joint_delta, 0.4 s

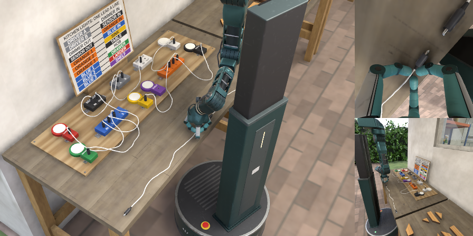R joints -123 -19 105 -39 -95 -77, 48 174 -2, 0 0 -100, -94 -34 0, 12, tips 0 -14 137, 12 7 137, -13 8 137. Torso joints 832. Base. Camera -863 1012 1346, 55 -44 -71, -62 -79 1

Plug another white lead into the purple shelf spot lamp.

R500500500500500500488t500507500i492496500m507496500 B500500500
